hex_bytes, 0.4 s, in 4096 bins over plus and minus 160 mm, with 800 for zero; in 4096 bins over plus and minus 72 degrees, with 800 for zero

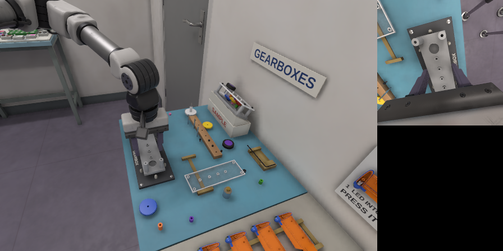R -95 409 391, 0 100 0, -94 0 -35, 55. Base. Camera 444, 3 63 78, 100 -5 0

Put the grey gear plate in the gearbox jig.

8018058878008008008C6800800800
